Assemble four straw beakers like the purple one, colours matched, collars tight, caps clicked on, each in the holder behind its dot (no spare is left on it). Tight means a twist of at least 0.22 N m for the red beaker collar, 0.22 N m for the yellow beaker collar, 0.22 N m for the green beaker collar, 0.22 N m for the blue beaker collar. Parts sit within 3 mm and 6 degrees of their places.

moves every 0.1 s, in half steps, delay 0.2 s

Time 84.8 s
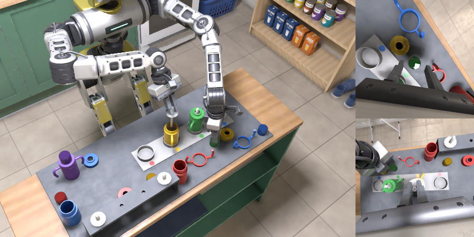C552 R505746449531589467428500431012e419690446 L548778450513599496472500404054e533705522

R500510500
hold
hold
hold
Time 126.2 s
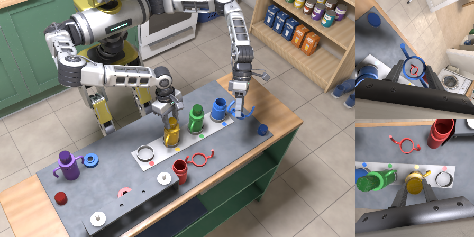C552 R504761450518597485436500423037e424693447 L564746454498581441469444423058e554698555

R500502500 L459442512446520535500
R500502500500500500515 L460442514445518533500
L461442515444518532500
L464442516444516529500
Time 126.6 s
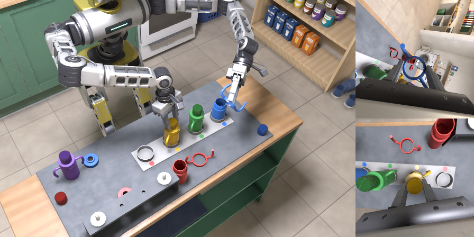C552 R504762450519597485436500423037e424693447 L555735456473553419476415453058e559709571

L471450515451510526500
R500496500 L479462512462508520500
R500480500 L488478507479504512500
R500462500 L494492502491502505500
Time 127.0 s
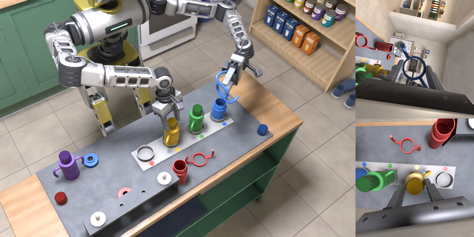C552 R504762450519597485436500423052e424693447 L547722460456506410494400496058e558724579

R501448502502496496500
R506442501505490491500
R513454500514480482500
R523470500521468471500
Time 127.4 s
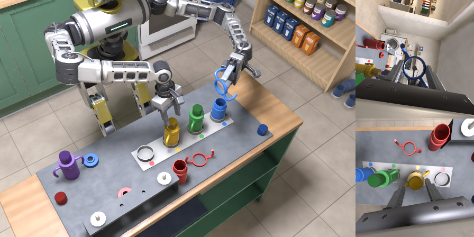C552 R504754450520597485437501422052e422690447 L546719460454499411497400503058e557729580

R528476501523460459500
R530474502523456451500
R528472501519456447500
R530468499517460444500
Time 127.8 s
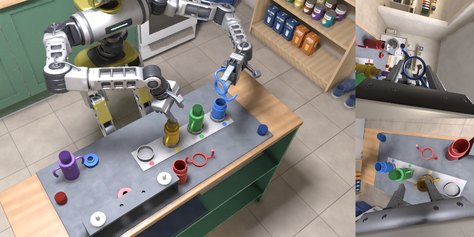C552 R509745450545589510464528411052e414695442 L546720460454499411498400503058e557729580

R529466498513464442500
R526466497510466439500
R526466497509470437500
R525466496506476434500
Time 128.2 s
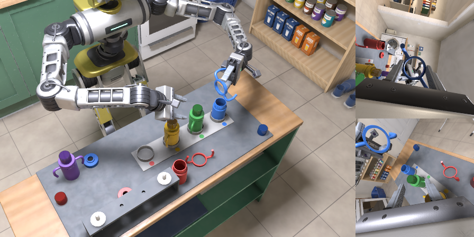C552 R515738450570561537507545411052e406712438 L546720460454499411498400503058e557729580

R523464497505480432500
R522462495504484431500
R522462495504490428500
R519464495504494428500
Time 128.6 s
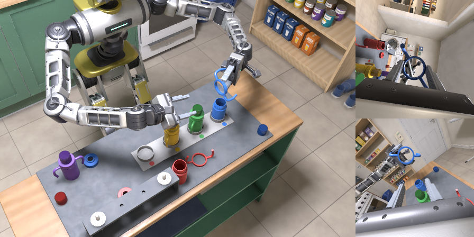C552 R521730449583519553544537418052e407731441 L546720460454499411498400503058e557729580

R518464494504498431500
R515466493504502433500
R511474494505506448500
R508482497504506466500
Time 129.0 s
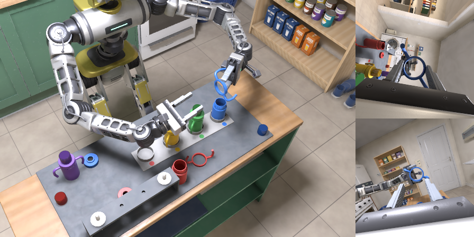C552 R524722447579473555560511421052e417748450 L546720460455499411498400503058e557729580

R503490498502504483500
R502498499501500494500
R501500502
hold
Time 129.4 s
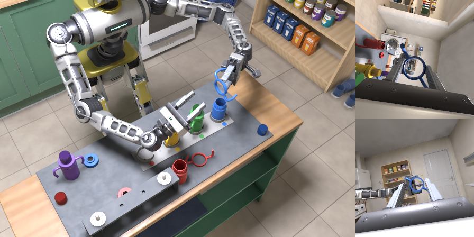C552 R526719446572455552558500419052e425753456 L546720460454499411498400503058e557729580

R502498503
R514496512
R531492524500500500524
R550494537498500501500
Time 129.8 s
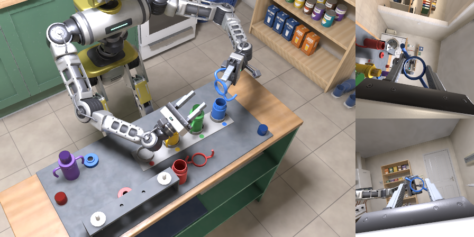C552 R526718447572455552559500419052e426752456 L546720460454499411498400503058e557729580

R557498544
R541500529
R517502512
R504506502
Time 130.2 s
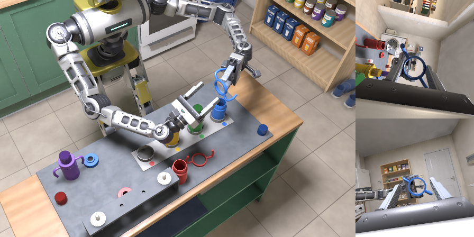C552 R535718454572455553559500419076e433751460 L546720460454499411498400503058e557729580

R501510502
hold
R500502500
hold
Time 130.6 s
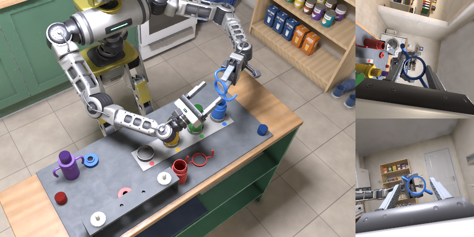C552 R538719456572455553559500419076e435750461 L546720460454499411498400503058e557729580

hold
R504498502495500494500
R511498507493500488500
R521500514495500491500
R528500519
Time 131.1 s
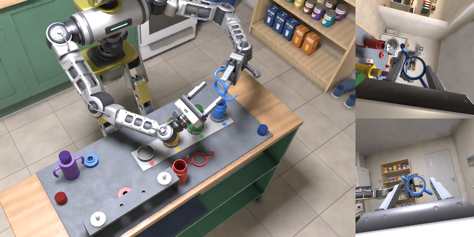C552 R538719456571454554559496419076e436750461 L546720460454499411498400503058e557729580

R525498519499500498500
R520500515
R512500509
R504500502500502500460
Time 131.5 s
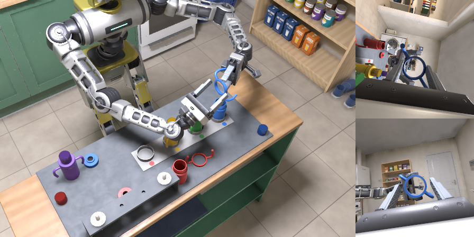C552 R544719460569453554559493419076e442747465 L546720460454499411498400503058e557729580

R500500500500500500460
R499500498500500500460
R500500500500500500490
R500500500500500500490
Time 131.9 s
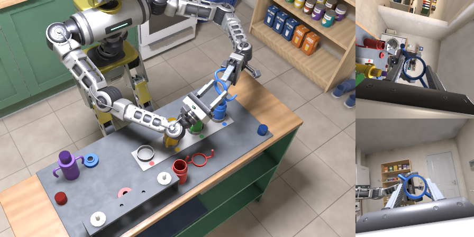C552 R545719461569453554559493419057e443746465 L546720460455499411498400503058e557729580

R500500500500500500490
hold
hold
L500500500500500500519
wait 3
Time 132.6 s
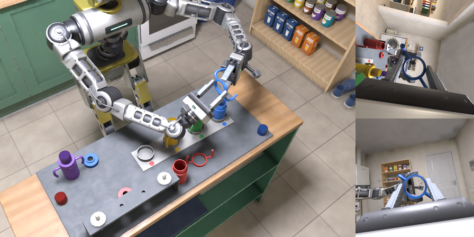C552 R545719461569453554558493419057e443746465 L546720460454499411498400503075e557729580

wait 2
R499500498 L501500502
R492500493 L511500507
R484500490 L522500515
R474500483 L537500527503500500500
R468500479498500501500 L545502538506500498500
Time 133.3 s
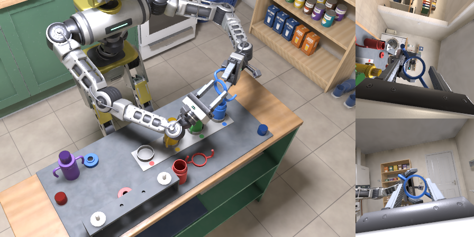C552 R544719460569453554558493419057e442746465 L547720461454499411498400503077e557729580

R478506485498500507500 L540508547517500489500
R493514501496498514500 L529518553532500482500
R509526521487498528500 L521524562545500477500
R522540534479500545500 L517528570556500471500
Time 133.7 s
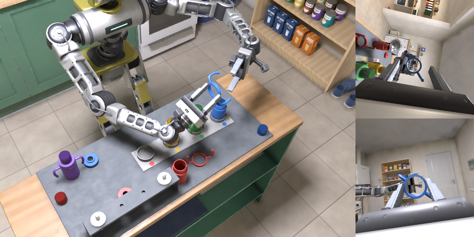C552 R539719456571455554558494419057e437749462 L555721469455506411494400496077e558725586

R528550542477502554500 L515530574559502469500
R527558545474504561500e479446458 L519530576561500467500
R526560543473506562500e491426459 L521530578561500467500
R524560540474508561500 L519528579562500469500
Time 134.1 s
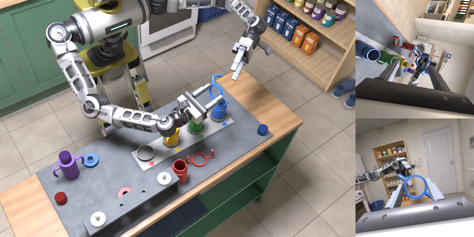C552 R542727463580485559560500420057e432746456 L559726484460548422475412459077e557715593

R524560540474512561500 L519526579562500469500
R522558541471514561500 L520522581559502469500
R520556538470518559500 L519520582559502469500
R520556535472520558500 L518518578559502471500
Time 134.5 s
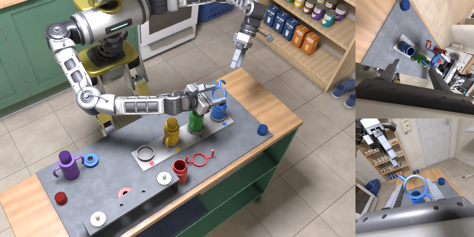C552 R548741473578535552552509415057e433728450 L564733502477586454459448425077e557708593

R516554533471522556500 L514514560547502478500
R515550532470522552500 L509510541532502485500e500486490
R511536524474518538500 L502512522517502492500
R506524518483514526500 L498518507
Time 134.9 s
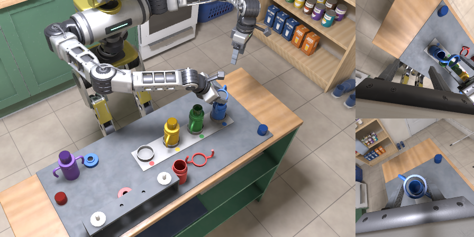C552 R552753481560575529535508407057e447709459 L568736518496600492453491412077e557705589

R503522508491508515500 L498516501
R501520504 L500510500
R498514501
R500508500
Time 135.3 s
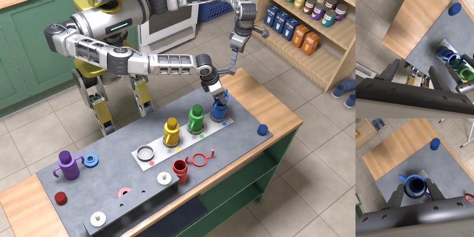C552 R554760484544589511524500403057e458705473 L568739521500600500452500412077e557704590

hold
hold
R500500500
L499500498502500499500
